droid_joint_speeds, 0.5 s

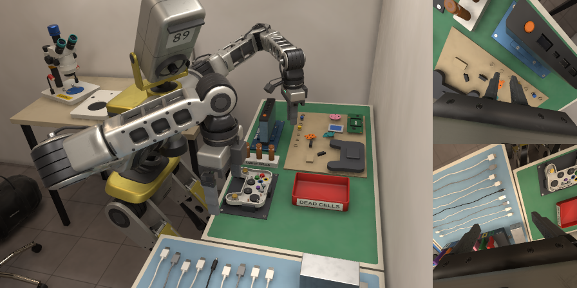R joints 158 60 -131 105 -56 103 -143, 354 -317 247, 0 0 -100, 0 100 0, 110. L joints 115 66 -105 124 -77 91 -93, 352 255 89, 0 -1 -100, -51 86 -1, 23. Torso joints 278. Base. Camera 607 -848 738, -37 75 -54, 92 39 -9

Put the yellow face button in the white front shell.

[0.00, 0.00, 0.00, 0.00, 0.00, 0.00, 0.00, 0.00, -0.14, 0.29, -0.10, -0.17, -0.23, -0.05, -0.53, 0.79, 0.000, 0.000, 0.000, 0.000]
